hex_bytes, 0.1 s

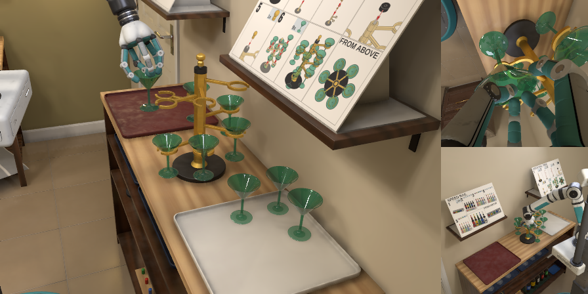R -189 430 1212, 40 87 -29, 70 -50 -52, 13, tips 0 -6 146, 43 -15 147, 11 15 147, -11 15 147, -48 -14 147. Base. Camera 1587, 2 49 87, 100 -4 0

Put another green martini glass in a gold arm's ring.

7FA803802800800800EA5800800800800800800800800800800800800800800800800800800
